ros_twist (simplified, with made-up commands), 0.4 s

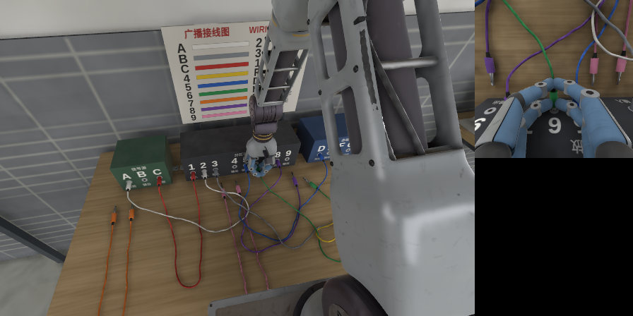R 722 18 56, -2 0 -100, -4 100 0, 0, tips 19 -5 146, 18 5 146, -18 9 144, -18 -10 144. Base. Head -10 47. Camera 251 176 637, 68 -12 -73, -17 -99 0

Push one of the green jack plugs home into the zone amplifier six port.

twist: {linear: {x: 0.000, y: 0.000, z: 0.000}, angular: {x: 0.00, y: 0.00, z: 0.00}}
gripper: {position: 0.020}
thumb: {thumb_x: 0.000, thumb_y: -0.038, thumb_z: 0.011}
index: {index_x: 0.000, index_y: 0.049, index_z: 0.017}
middle: {middle_x: 0.000, middle_y: 0.044, middle_z: 0.016}
ring: {ring_x: 0.000, ring_y: -0.043, ring_z: 0.016}
cmd_vel: {linear: {x: 0.000, y: 0.000}, angular: {z: 0.000}}
head: {pan: 0.00, tilt: 0.00}
